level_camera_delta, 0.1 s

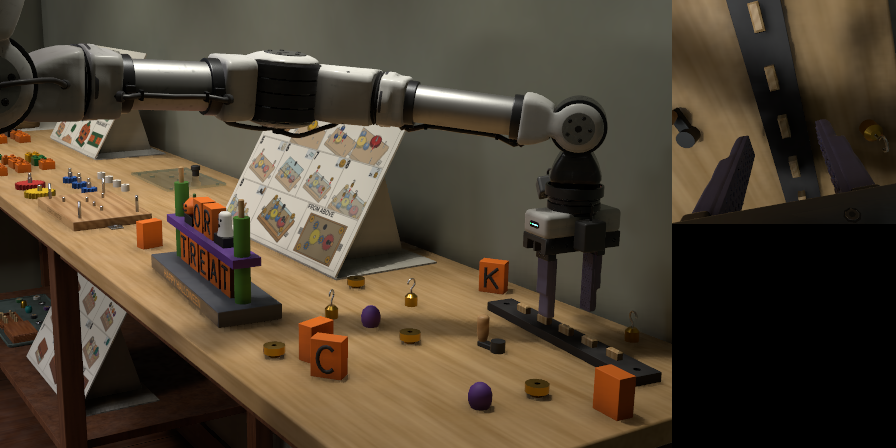R 290 383 1185, 0 100 0, 91 0 41, 52. Base. Camera 434, 0 23 97, 100 0 0

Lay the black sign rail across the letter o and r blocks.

R500530500500500500500 B500500500
